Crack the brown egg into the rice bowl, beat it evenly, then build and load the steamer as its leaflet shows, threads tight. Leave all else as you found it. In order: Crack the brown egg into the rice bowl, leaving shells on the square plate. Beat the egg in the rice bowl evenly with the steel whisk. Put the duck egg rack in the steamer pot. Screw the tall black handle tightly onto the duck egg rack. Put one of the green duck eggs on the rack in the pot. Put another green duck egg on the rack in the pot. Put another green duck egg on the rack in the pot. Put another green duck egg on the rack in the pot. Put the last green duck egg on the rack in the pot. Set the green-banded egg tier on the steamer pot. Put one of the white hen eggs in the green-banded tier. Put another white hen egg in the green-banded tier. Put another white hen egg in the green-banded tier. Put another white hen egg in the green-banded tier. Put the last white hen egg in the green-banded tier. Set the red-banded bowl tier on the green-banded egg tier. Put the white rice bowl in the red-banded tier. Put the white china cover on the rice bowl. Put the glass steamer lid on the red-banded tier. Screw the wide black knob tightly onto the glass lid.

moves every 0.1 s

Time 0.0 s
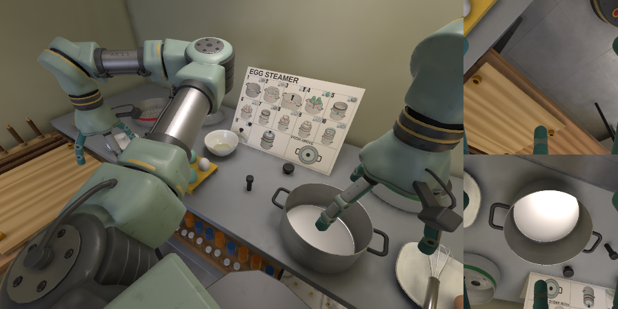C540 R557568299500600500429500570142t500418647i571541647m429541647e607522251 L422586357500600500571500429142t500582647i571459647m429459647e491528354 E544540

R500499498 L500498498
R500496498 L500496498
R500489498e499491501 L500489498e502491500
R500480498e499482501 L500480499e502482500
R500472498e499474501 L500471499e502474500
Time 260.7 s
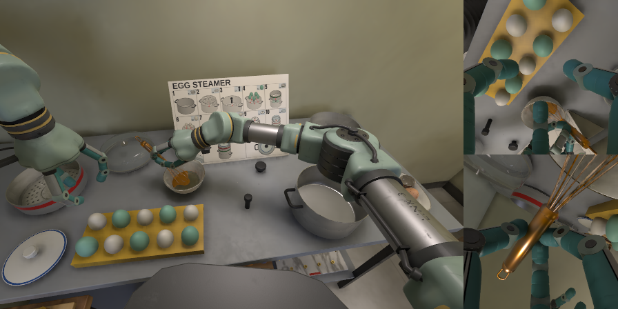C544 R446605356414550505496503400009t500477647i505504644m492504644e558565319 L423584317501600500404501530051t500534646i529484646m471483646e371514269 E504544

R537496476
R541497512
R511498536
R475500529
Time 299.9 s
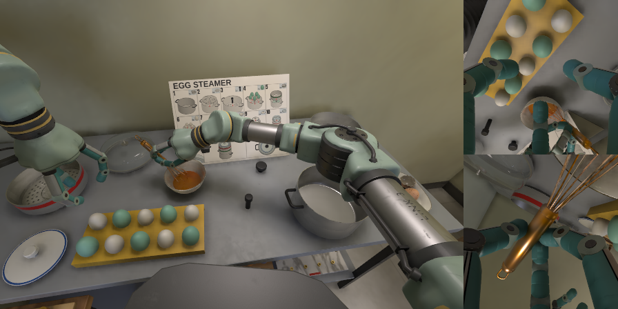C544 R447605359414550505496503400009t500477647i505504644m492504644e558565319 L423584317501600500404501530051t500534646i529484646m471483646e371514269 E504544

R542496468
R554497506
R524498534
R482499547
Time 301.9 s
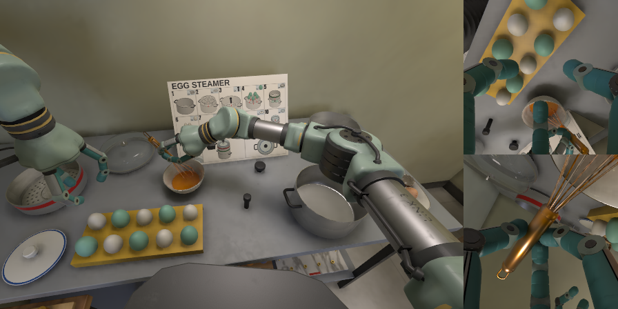C544 R449604363414550505496503400009t500477647i505504644m492504644e559566319 L422584317500600500404500530051t500534646i529484646m471483646e370514270 E504544

R481498459
R508496473
R523497499
R520499510
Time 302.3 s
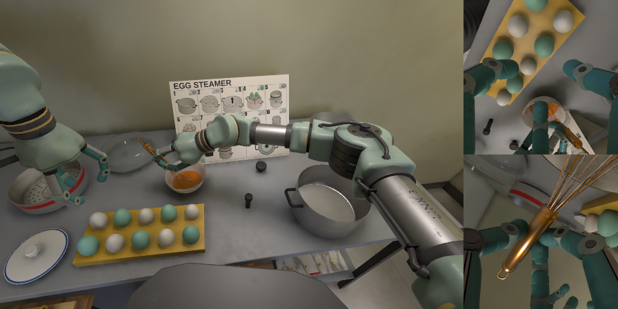C544 R451604356414550506496504400009t500477647i505504644m492504644e563563320 L423584317500600500404500530051t500534646i529484646m471483646e371514271 E504544

hold
hold
hold
hold
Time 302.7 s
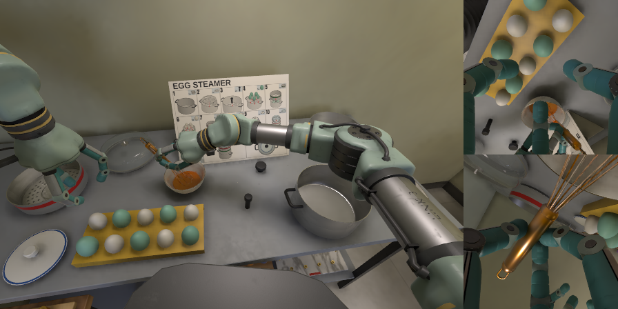C544 R451604357414550505496503400009t500477647i505504644m492504644e563563319 L422584317500600500404500530051t500534646i529484646m471483646e371514270 E504544

hold
hold
R502498499
hold
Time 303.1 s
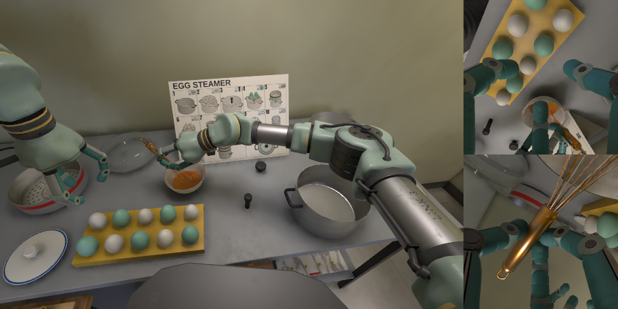C544 R451604357414550505496503400009t500477647i505504644m492504644e563563320 L423584317500600500404500530051t500534646i529484646m471483646e371514270 E504544

hold
R498498512
R495498519
R485498498
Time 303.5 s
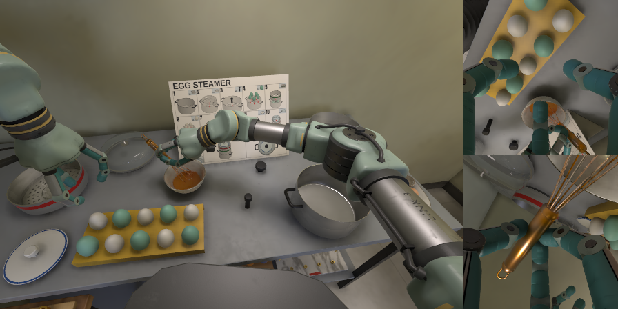C544 R450604360414550505496503400009t500477647i505504644m492504644e561565320 L423584317500600500404500530051t500534646i529484646m471483646e371514270 E504544

R481499466
R511498463
R545498485
R542498519
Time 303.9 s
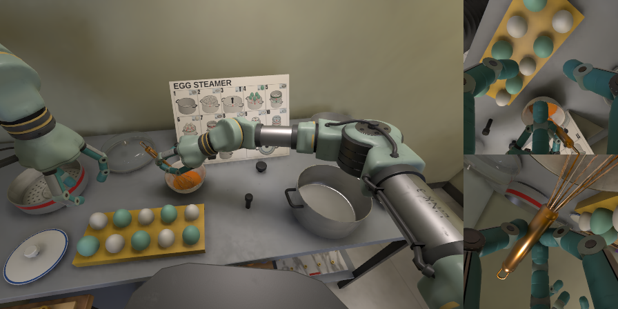C544 R455604353414550506495504400009t500477647i505504644m492504644e567561320 L423584317501600500404501530051t500534646i529484646m471483646e372514271 E504544

R507498538
R472499538
R461499501
R467499460
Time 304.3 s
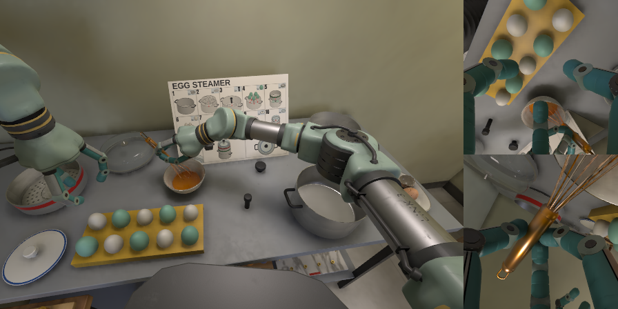C544 R448605360414550505496503400009t500477647i505504644m492504644e558566319 L422584317500600500404501530051t500534646i529484646m471483646e371514270 E504544

R507497454
R549496478
R547497516
R512499538
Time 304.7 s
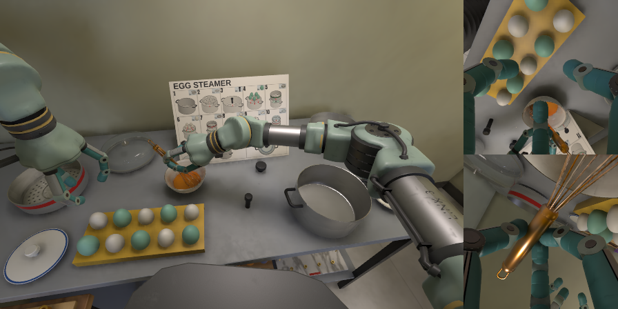C544 R457604356414550506495504400009t500477647i505504644m492504644e570562320 L423584317500600500404500530051t500534646i529484646m471483646e370514271 E504544

R473500541
R460500506
R464498463
R503497453
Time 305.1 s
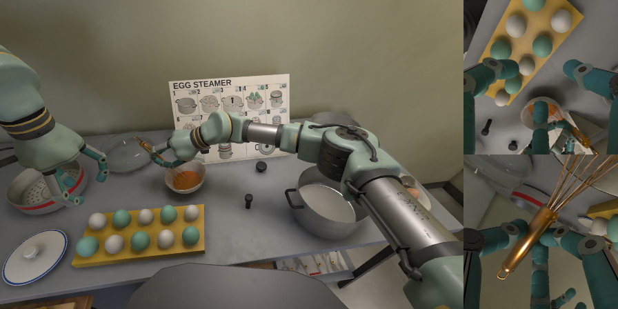C544 R445605355414550505496503400009t500477647i505504644m492504644e558564319 L423584317501600500404501530051t500534646i529484646m471483646e372514270 E504544

R548496475
R551498512
R516499536
R475499543
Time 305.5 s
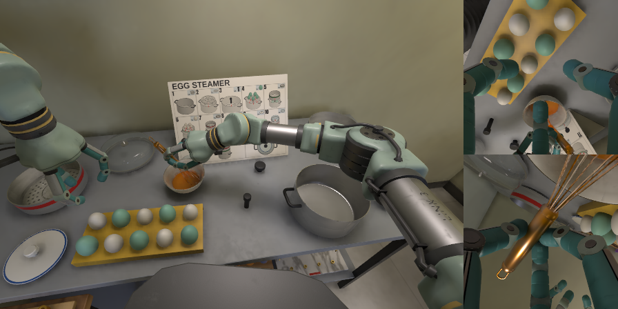C544 R455604360413550505496504400009t500477647i505504644m492504644e567563319 L422583317500600500405500530051t500534646i529483646m471483646e369514271 E504544

R460499511
R463499466
R499498452
R545496472
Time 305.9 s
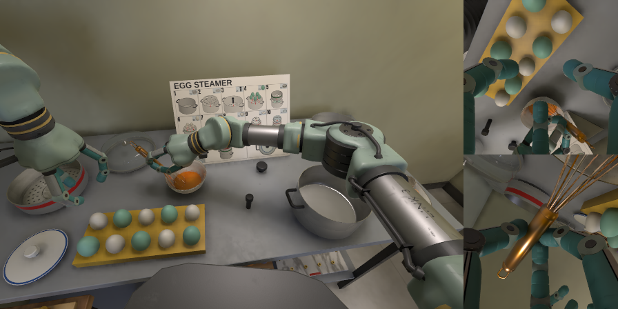C544 R448604352414550505496504400009t500477647i505504644m492504644e560562320 L423584317501600500404501529051t500534646i529484646m471483646e372514270 E504544

R552497510
R520498535
R479500545
R461500514
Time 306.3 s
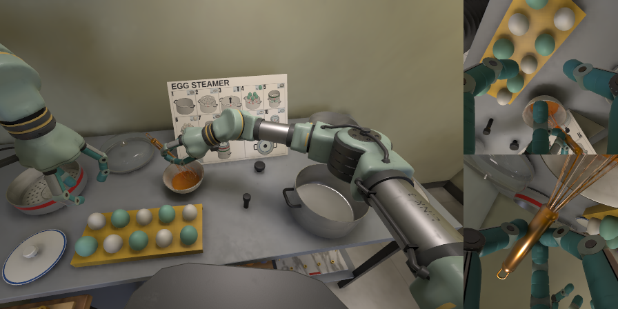C544 R451604363413550505496503400009t500477647i505504644m492504644e562565319 L422584317500600500404500530051t500534646i529484646m471483646e370514270 E504544

R461499469
R494497451
R541496469
R554497506
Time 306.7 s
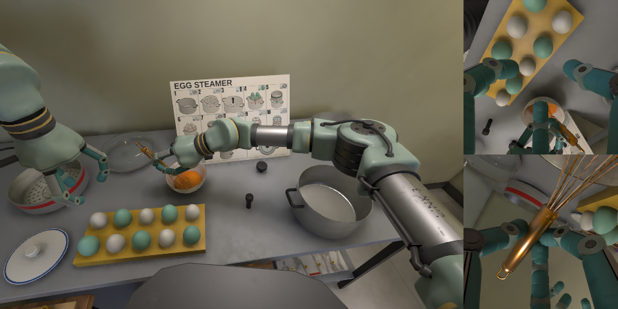C544 R454604352414550506496504400009t500477647i505504644m492504644e565561320 L423584317501600500404501530051t500534646i529484646m471483646e372514271 E504544

R524499533
R482499546
R462500519
R461499474
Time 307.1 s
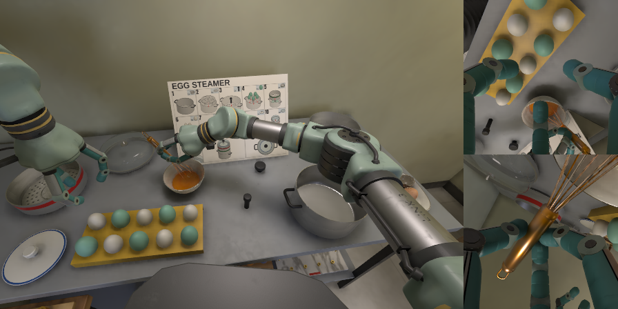C544 R449604362414550505496503400009t500477647i505504644m492504644e558566319 L422584317500600500404500530051t500534646i529484646m471483646e371514270 E504544

R490498451
R537496466
R554497502
R528498531
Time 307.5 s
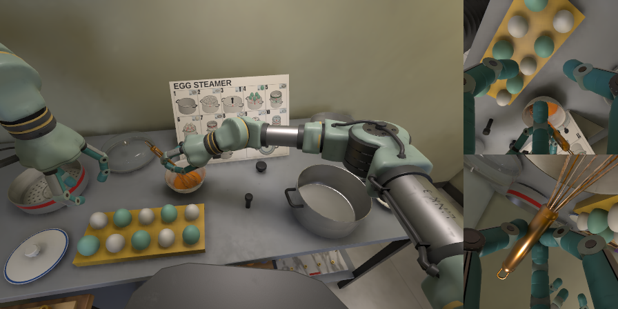C544 R457604354414550506495504400009t500477647i505504644m492504644e569561320 L423584317500600500404500530051t500534646i529484646m471483646e371514271 E504544

R486499546
R463500523
R460499479
R486498452
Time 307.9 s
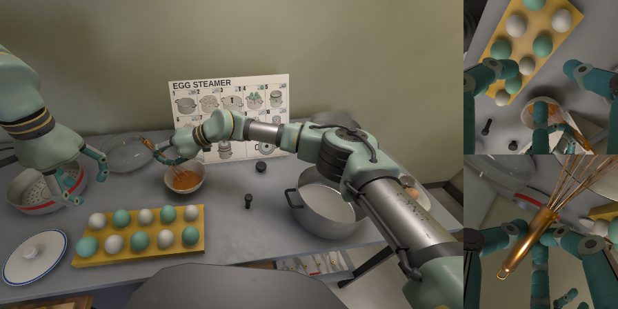C544 R446605358414550505496503400009t500477647i505504644m492504644e558565319 L423584317501600500404501530051t500534646i529484646m471483646e372514269 E504544

R532496463
R555497498
R532498528
R490499545
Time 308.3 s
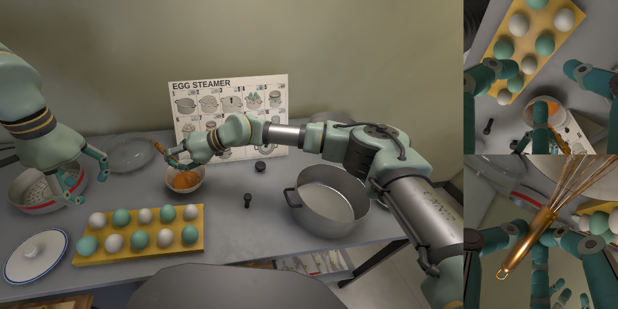C544 R456604358413550506496504400009t500477647i505504644m492504644e568563319 L423583317500600500405500530051t500534646i529483646m471483646e370514271 E504544

R465500526
R463499484
R482498461
R508496474
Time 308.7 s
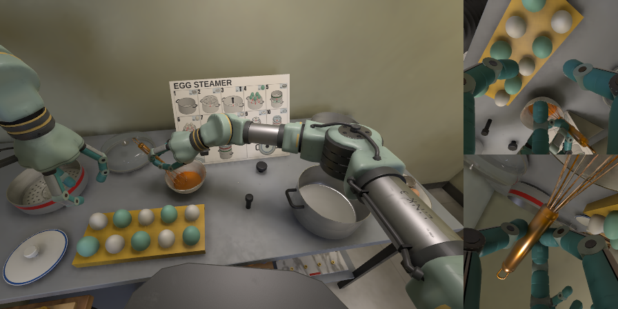C544 R447604355414550505496503400009t500477647i505504644m492504644e560563320 L423584317501600500404501529051t500534646i529484646m471483646e372514270 E504544

R523497499
R520499509
R507500504
hold
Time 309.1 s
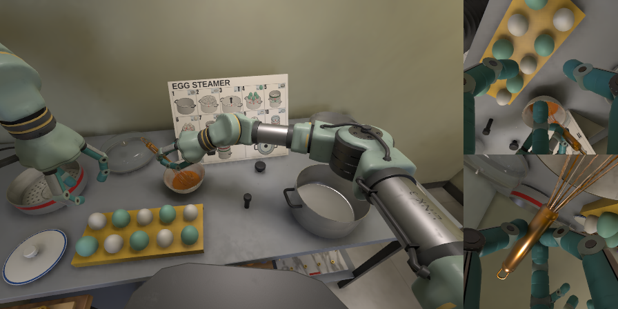C544 R451604357414550505496503400009t500477647i505504644m492504644e563563319 L422584317500600500405500530051t500534646i529484646m471483646e370514270 E504544

hold
hold
hold
R503498499
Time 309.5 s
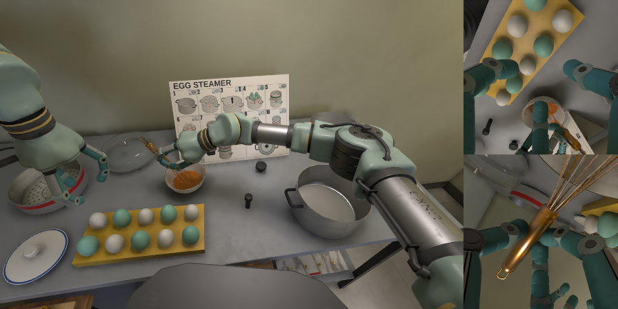C544 R451604357414550505496504400009t500477647i505504644m492504644e564563320 L423584317500600500404500530051t500534646i529484646m471483646e371514270 E504544

hold
hold
hold
hold
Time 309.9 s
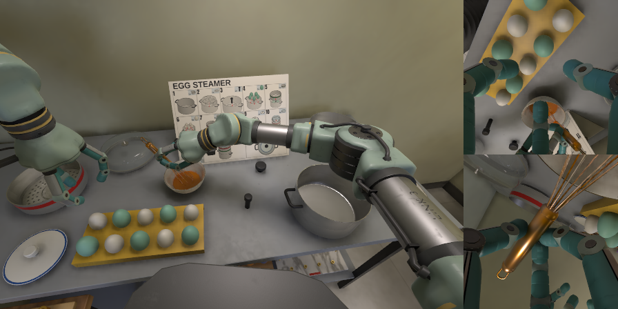C544 R451604357414550505496503400009t500477647i505504644m492504644e563563320 L423584317500600500404500530051t500534646i529484646m471483646e371514270 E504544

hold
hold
hold
hold
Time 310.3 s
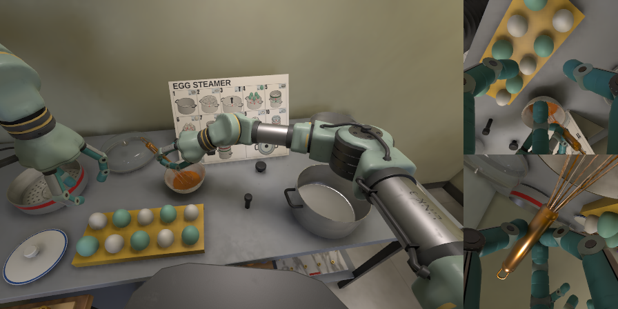C544 R451604357414550505496503400009t500477647i505504644m492504644e563563320 L423584317500600500404500530051t500534646i529484646m471483646e371514270 E504544

hold
R499498512
R495498519
R484498498
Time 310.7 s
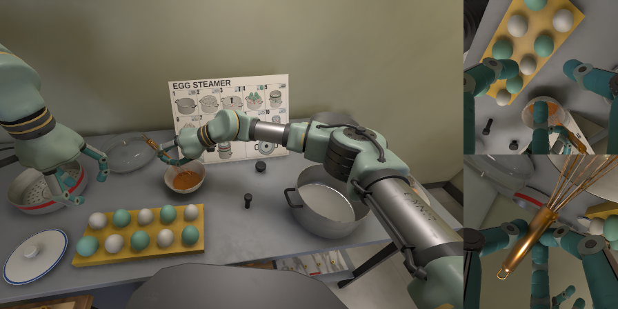C544 R451604360414550505496503400009t500477647i505504644m492504644e561564320 L423584317500600500404500530051t500534646i529484646m471483646e371514270 E504544

R480499466
R511498463
R546498485
R542498519
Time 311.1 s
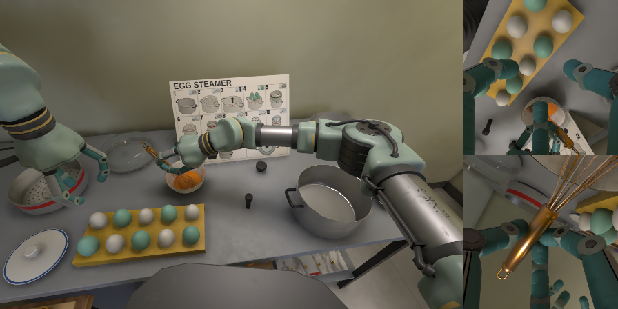C544 R453604352414550506496504400009t500477647i505504644m492504644e567561320 L423584317501600500404501530051t500534646i529484646m471483646e372514270 E504544

R507498538
R472499538
R461499502
R467499460
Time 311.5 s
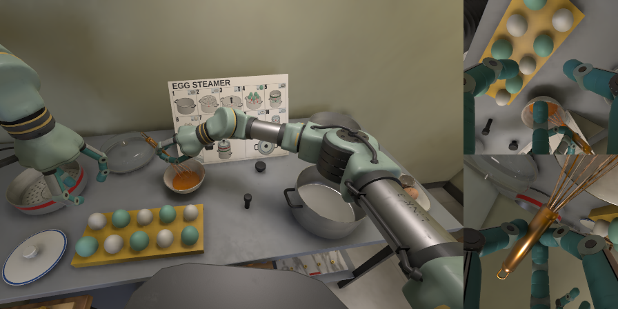C544 R449604363414550505496503400009t500477647i505504644m492504644e557565319 L422584317500600500404500530051t500534646i529484646m471483646e370514270 E504544

R507497454
R549496478
R548497516
R511499538
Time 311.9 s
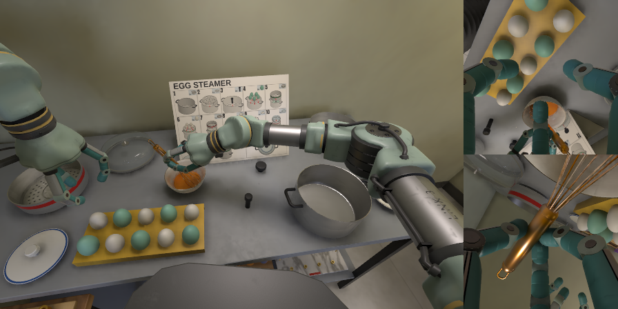C544 R457604356414550506495504400009t500477647i505504644m492504644e570562320 L423584317500600500404500530051t500534646i529484646m471483646e370514271 E504544

R473500541
R460500506
R465498463
R503497453
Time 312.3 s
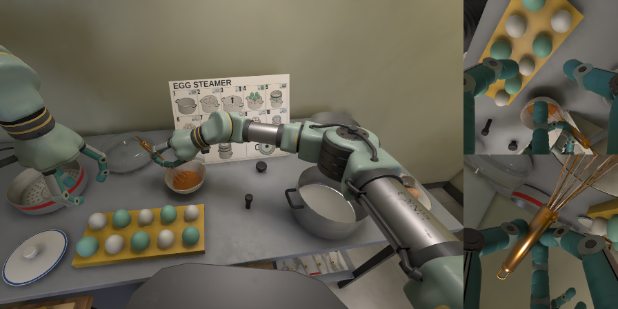C544 R446604355414550505496503400009t500477647i505504644m492504644e559564319 L423584317501600500404501530051t500534646i529484646m471483646e372514270 E504544

R547496475
R550498513
R516499536
R475500543
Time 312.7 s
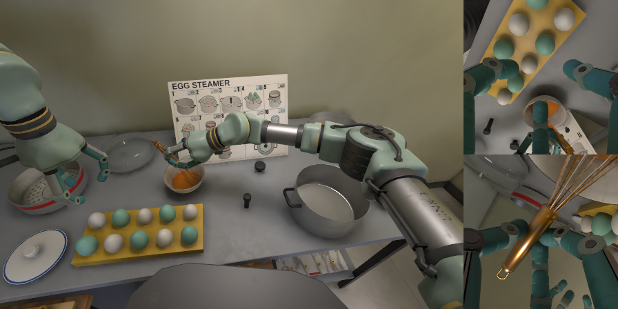C544 R455604360413550505496504400009t500477647i505504644m492504644e567563319 L422583317500600500405500530051t500534646i529483646m471483646e370514271 E504544

R460500510
R462499466
R499497452
R545496472
